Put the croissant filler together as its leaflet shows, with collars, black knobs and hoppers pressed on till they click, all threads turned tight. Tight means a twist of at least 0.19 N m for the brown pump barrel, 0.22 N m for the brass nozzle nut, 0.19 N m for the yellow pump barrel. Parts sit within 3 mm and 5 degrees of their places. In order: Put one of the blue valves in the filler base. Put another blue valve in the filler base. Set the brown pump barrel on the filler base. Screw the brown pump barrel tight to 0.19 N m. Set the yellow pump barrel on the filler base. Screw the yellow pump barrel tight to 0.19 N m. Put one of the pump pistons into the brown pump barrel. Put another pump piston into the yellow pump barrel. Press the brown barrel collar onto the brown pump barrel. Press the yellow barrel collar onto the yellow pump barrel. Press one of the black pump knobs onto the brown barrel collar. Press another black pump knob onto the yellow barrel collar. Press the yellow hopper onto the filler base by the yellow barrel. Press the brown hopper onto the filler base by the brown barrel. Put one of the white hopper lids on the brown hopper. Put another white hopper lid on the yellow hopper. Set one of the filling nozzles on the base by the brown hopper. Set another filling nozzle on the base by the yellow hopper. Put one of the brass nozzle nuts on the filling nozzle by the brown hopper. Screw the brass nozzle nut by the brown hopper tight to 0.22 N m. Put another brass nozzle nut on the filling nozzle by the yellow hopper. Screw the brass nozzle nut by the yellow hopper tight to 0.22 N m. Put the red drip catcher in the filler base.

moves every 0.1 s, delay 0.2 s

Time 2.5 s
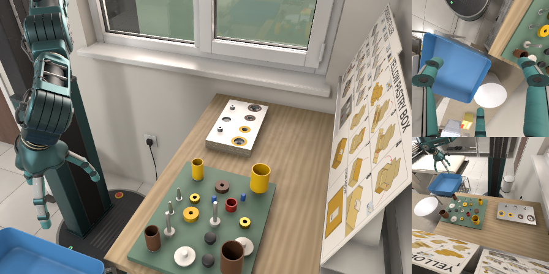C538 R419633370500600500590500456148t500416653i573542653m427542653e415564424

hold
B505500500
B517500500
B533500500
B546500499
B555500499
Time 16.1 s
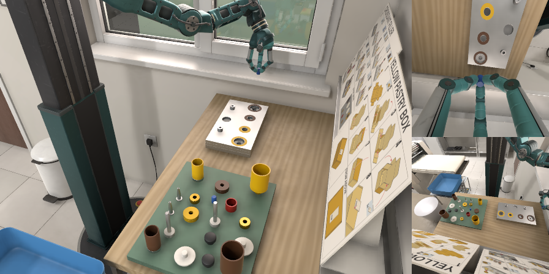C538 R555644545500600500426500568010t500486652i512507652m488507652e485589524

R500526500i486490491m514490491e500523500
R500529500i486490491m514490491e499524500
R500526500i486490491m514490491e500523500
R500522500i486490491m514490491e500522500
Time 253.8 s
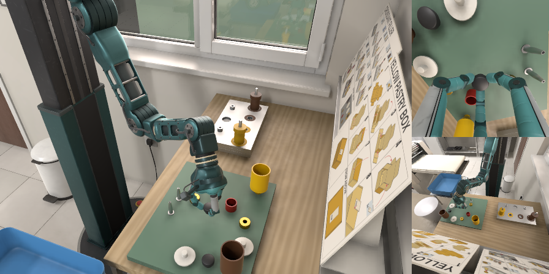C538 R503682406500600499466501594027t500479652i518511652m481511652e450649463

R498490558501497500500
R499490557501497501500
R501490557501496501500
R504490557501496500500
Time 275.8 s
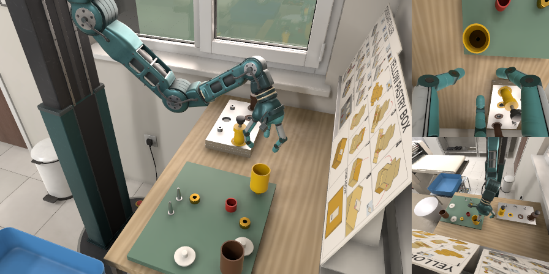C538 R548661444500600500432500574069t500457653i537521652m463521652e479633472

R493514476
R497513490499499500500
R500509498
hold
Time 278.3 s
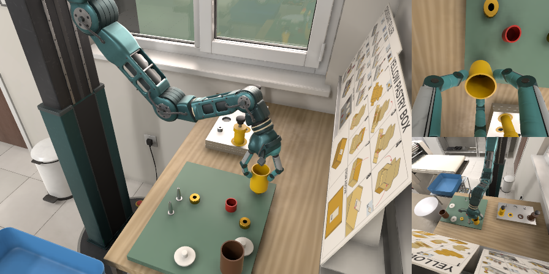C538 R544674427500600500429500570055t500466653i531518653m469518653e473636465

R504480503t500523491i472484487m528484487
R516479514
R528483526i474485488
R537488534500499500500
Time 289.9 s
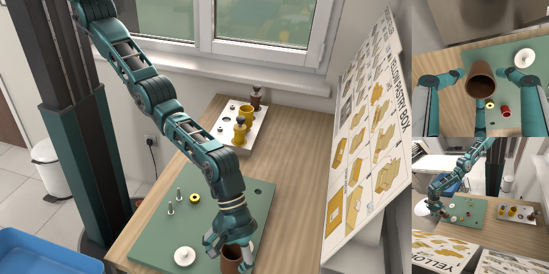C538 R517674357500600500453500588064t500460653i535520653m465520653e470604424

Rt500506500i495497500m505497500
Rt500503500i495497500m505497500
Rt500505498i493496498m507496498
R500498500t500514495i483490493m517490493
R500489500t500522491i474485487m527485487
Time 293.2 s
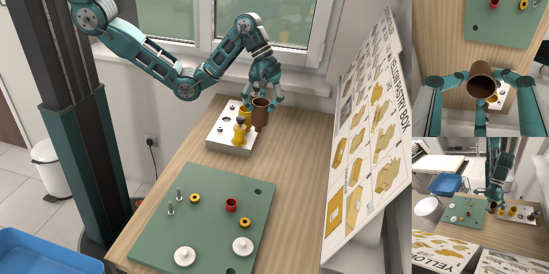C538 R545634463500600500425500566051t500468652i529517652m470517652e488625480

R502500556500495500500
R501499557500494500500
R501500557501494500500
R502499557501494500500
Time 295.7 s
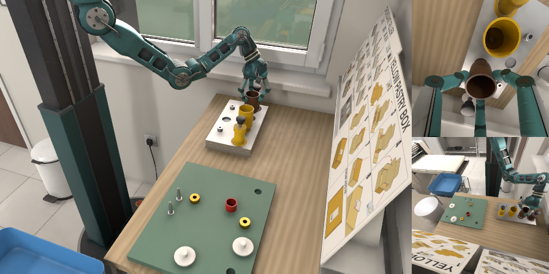C538 R548665526500600501412500548051t500468652i529517652m470517652e477633510

R500506500i473486487
R500506500i473486487
R500504500i473486487
Ri473486487m528483486
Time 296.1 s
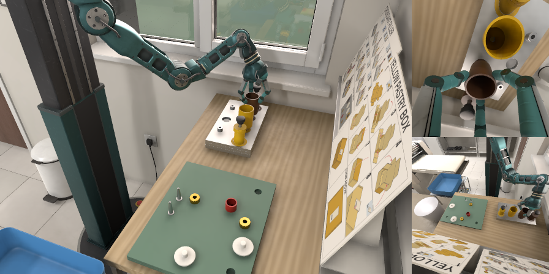C538 R548668526500600501412500548051t500468652i529517652m470517652e476633510

Ri473486487m528483486
Ri473486487m528483486
Ri473486487m528483486
R499501500t500529487i464481480m536478478
R499503500t500531485i462480477m538477475
R500505500i462480477m539477475
R499508500i462480476
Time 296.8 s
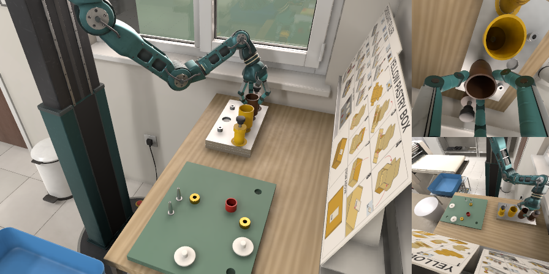C538 R548668526500600501412500548050t500468652i529517652m470517652e476634510

R499512499i462480477
R498516499i462480478m538477476
R498519499
R498521499499500502500
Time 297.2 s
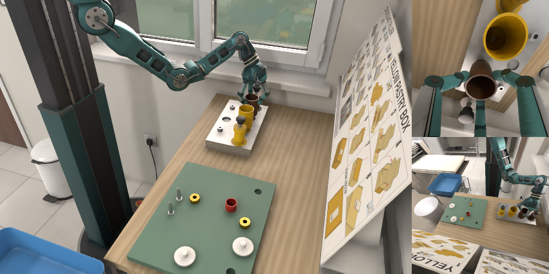C538 R548669526501600501412501548050t500468652i529517651m470517652e475634510

R498522499
R497522499
R498520499
R498516499
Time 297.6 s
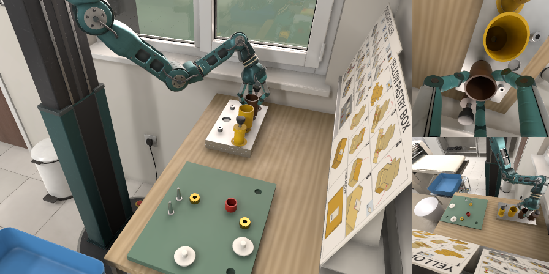C538 R548670526502600501412502548050t500468651i529516651m470517651e475634510

R499511499
R500506499
R500502500
R500499500
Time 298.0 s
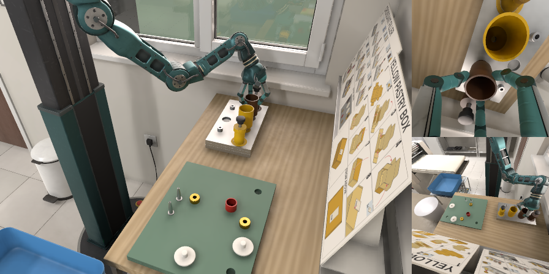C538 R548669526501600500412501548050t500468651i529517651m470517651e475634510

R500497500
hold
Ri462478477m538478477
hold
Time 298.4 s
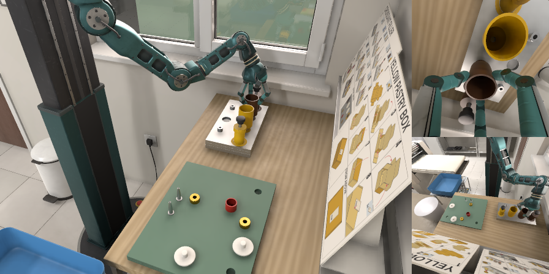C538 R548669526500600500412500548050t500468651i529517652m470517651e476634510

hold
R499499500
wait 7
Rt500522491i472484486m529484486
R500498500500501500500t500507498i491495497m509495497
Rt500499500i500500501m500500501
Rt500499500i501500500m499500500
Rt500499500i501501500m499501500
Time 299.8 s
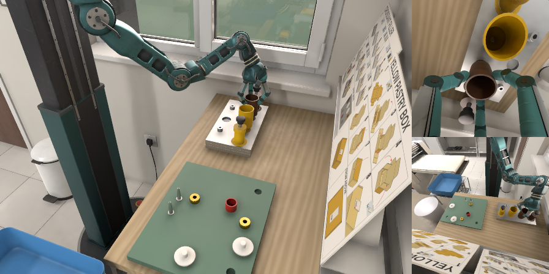C538 R548669526500600500413500549052t500467652i530517652m469518652e476634510

R500499499t500498499i501501499m499501499
Rt500493500i505503500m495503500
Rt500492500i506503500m494504500
Rt500494501m495503500
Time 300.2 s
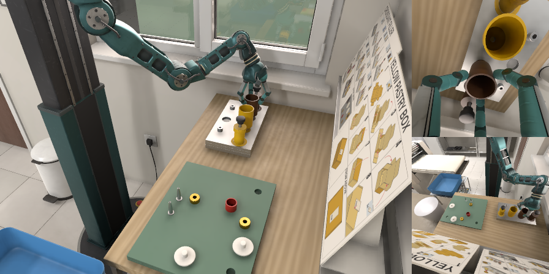C538 R548668526500600500413500549057t500465651i532518652m467519652e476634510

R500498500m499501500
R500488500
R499476497
R497472481500502500500
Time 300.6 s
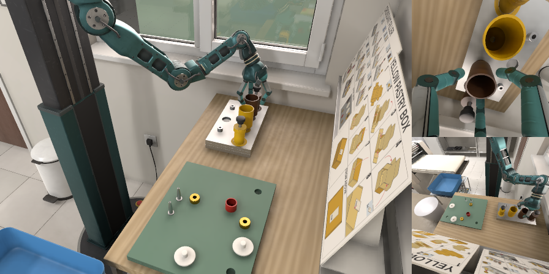C538 R548667526500600500413500549069t500458652i537521652m463522652e476633510

R495475462500504500500
R493483449500506500500
R492490443500506500500
R492497441500507501500
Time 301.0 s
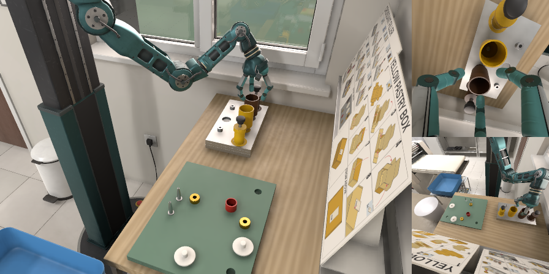C538 R546656513501600500415500553069t500458652i537521652m463521652e478634505

R492499442500507501500
R492500442499506500500
R492500443499506500500
R492500442500507500500
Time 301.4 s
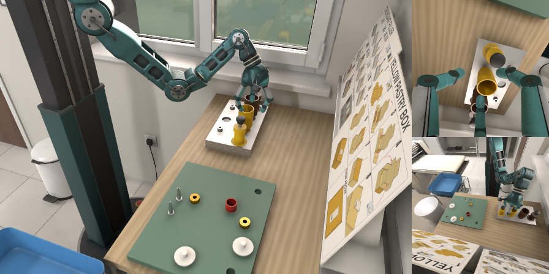C538 R543655488500600500421500561069t500458652i537521652m463521652e476637493

R493500441500507500500
R493500442499506500500
R492500442499506500500
R492500443500506500500
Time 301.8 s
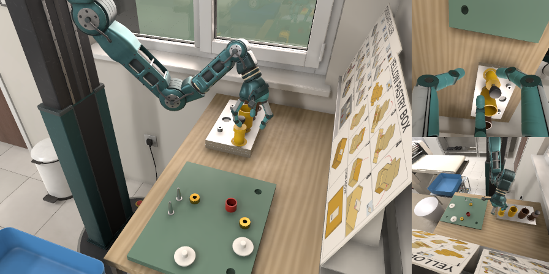C538 R539656464500600500427500568069t500458652i537521652m463521652e474638481

R492500443500507500500
R493500442499507500500
R492500442499507500500
R492500442500506500500
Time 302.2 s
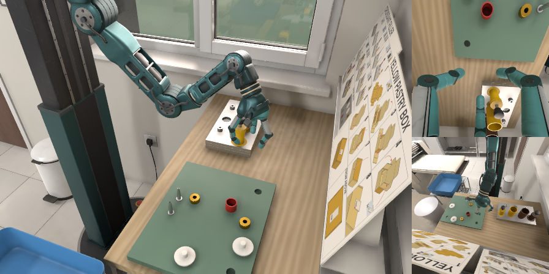C538 R536656440500600500434500575069t500457652i537521652m463521652e474637470

R492500443500506500500
R492499442499506500500
R493500442499507500500
R492502442499507500500
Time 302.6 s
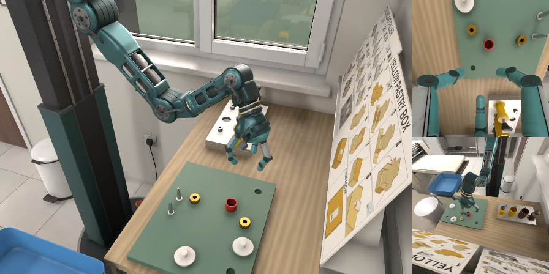C538 R532656416500600501441499581069t500458652i537521652m463521652e473633457

R492505443500506500500
R493512445499506499500
R493520447499506499500
R494532456499505500500
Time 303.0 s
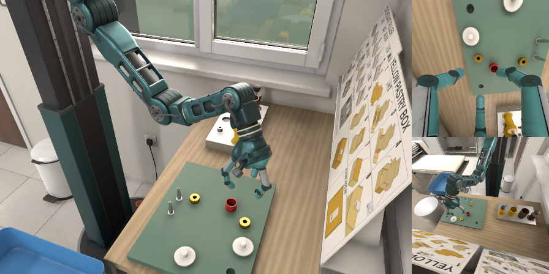C538 R529658392500600501449499586069t500457652i537521652m463521652e473625445

R496542464499504500500
R498548477499503499500
R499548488
R500539496
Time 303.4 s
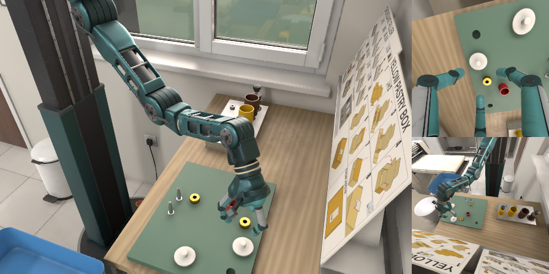C538 R526674376499600501454499589069t500457652i537521652m463521652e472620438

R500527499
R500513500
R501504501
R501500501
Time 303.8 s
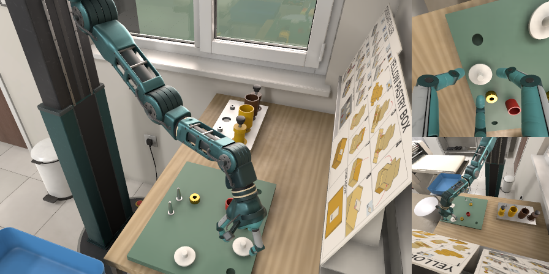C538 R526686375500600500454500589069t500458652i537521652m463521652e472619437

hold
Rt500502500i498499500m502499500
R501502501t500508500i493496500m507496500
R501503501t500512500i490494500m510494500
R501502501t500512500i490494500m510494500
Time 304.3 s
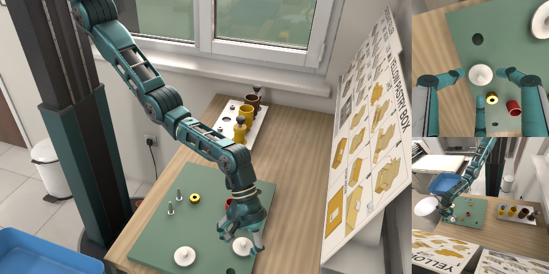C538 R526686375500600500454500589068t500458652i537521652m463521652e472619437

Rt500512500i490494500m510494500
Rt500510500i490494500m510494500
Rt500504499i495497499m505497499
Rt500514494i483490492m517490492
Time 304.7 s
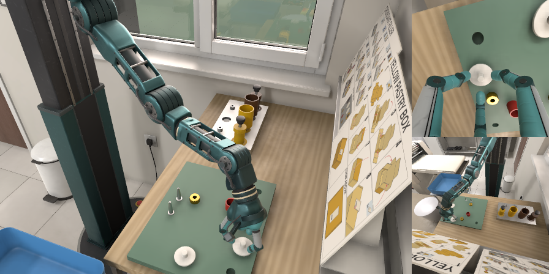C538 R527687375500600500454500589039t500473652i525514652m475514652e472618437

Rt500502500i497499500m502499500
R500501500t500508498i490494496m510494496
R500502500t500494503i506503504m494503504
R500505500t500505498i493496497m507496497
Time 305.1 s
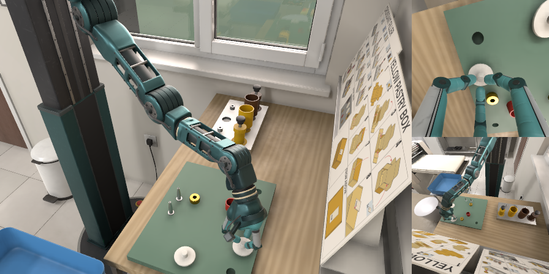C538 R527687375500600500454500589017t500483650i514508649m486508649e472618437

R500508500t500495502i506503503m494503503
R500508500
R500505500
R500503500
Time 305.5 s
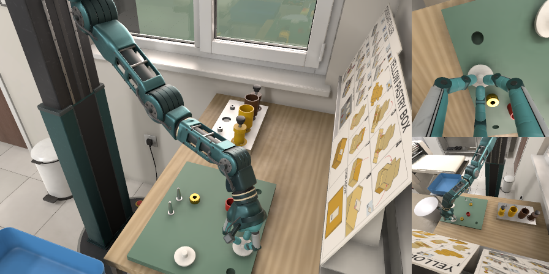C538 R527690375500600500454500589017t500482651i514508650m486508650e473617436

hold
hold
hold
Rt500504500i496498500m503498500
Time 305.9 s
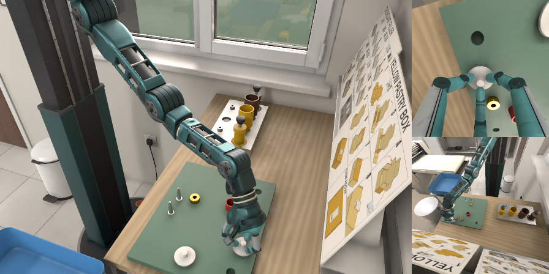C538 R527691375500600500454500589026t500478652i518511652m482511652e473617436

hold
Rt500504500m504498500
Rt500504500i496498500m504498500
Rt500504500i496498500m504498500
Rt500504500i496498500m504498500
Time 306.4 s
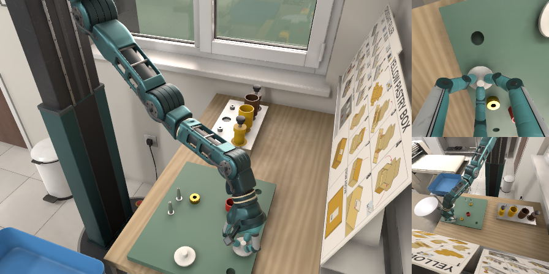C538 R527691375500600500454500589017t500483652i514508652m485508652e473617436

Rt500504500i496498500m504498500
R500499500t500502499i497498499m503498499
R500493501t500507497i491495495m509495495
R501485502t500511493i485491490m514492490
R504473507t500513493i484491489m516491490
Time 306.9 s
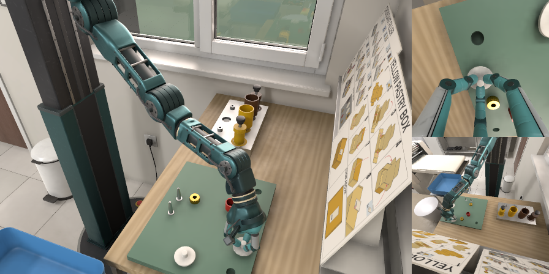C538 R527690375500600500454500589012t500485653i513507653m488507653e473618436

R508465515t500510495i487492492m512493493
R514464529t500508496i489494494m510494494
R520470539t500510495i488493493m512493493
R524477547t500511494i486492491m514492492
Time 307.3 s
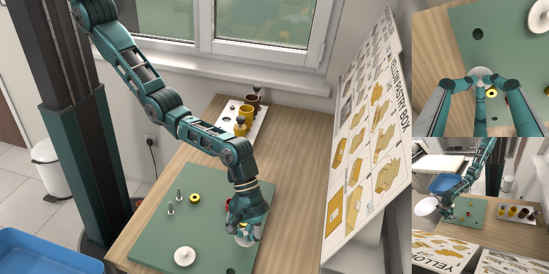C538 R529679379501600500454501589010t500486652i511507652m489507652e472623441

R525484549t500512494i485491491m514492491
R526488550
R526491550t500510495i488493492m512493493
R525492551t500508496i490494494m509494495
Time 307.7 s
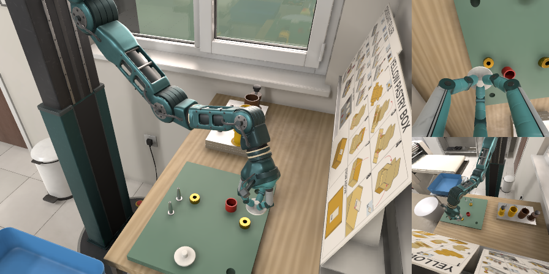C538 R538670396501600499454501589010t500486652i511507652m489507652e476625449

R523493552
R521492553501499500500
R518492554
R515492555
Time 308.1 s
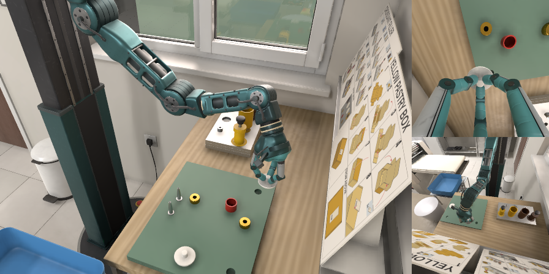C538 R549666420500600500454500589010t500486652i512507652m489507652e483626463

R512493555
R509493556
R506492556
R503492557
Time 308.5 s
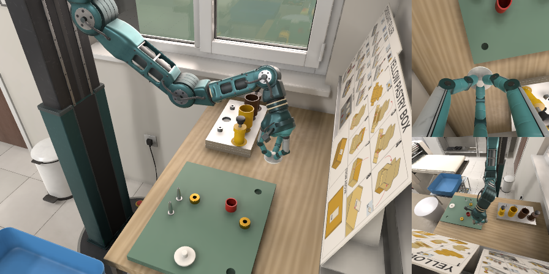C538 R555663443500600500454500589010t500486652i512507652m489507652e486626474

R501492557500499501500
R498493556
R496492556
R493493556
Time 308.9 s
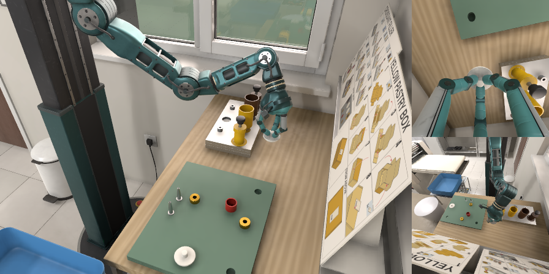C538 R557660467500600500453500588010t500486652i512507652m489507652e487626486

R491493557
R490493556
R490493556
R490494556
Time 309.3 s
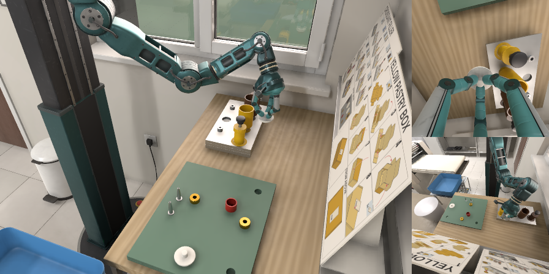C538 R554658488500600500453500588010t500486652i512507652m489507652e486627496

R490495555
R490497553
R491500547
R494506533
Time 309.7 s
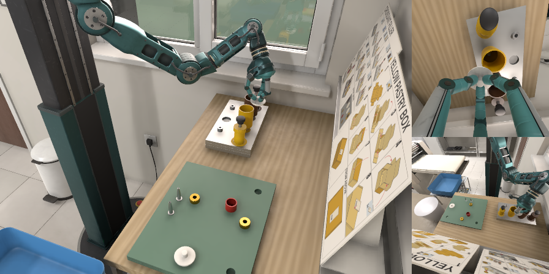C538 R550655514500600500453500588010t500486652i512507652m489507652e485624511

R497510517
R499508505501499500500
hold
R500500499
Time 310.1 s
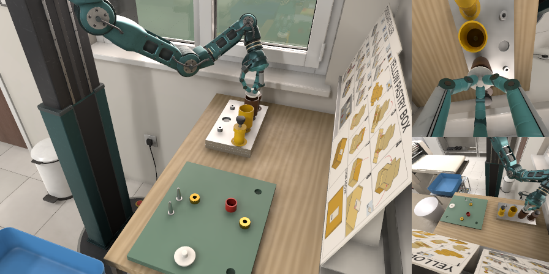C538 R548657526500600500453500588010t500486652i512507652m489507652e483623516

hold
R500500500
R500503500i490493494
R500505500i490493494
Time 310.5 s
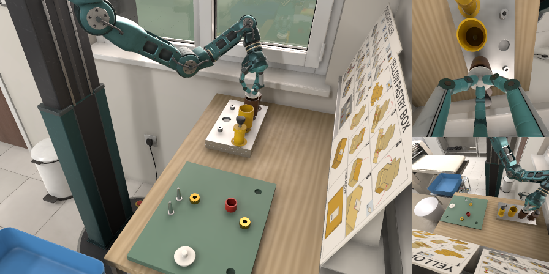C538 R548658526500600500452500588010t500486652i512507652m489507652e483623516

R500506500i490493494
R500505500i490493494
R500505500i491493494
R500505500i491493495m509494495
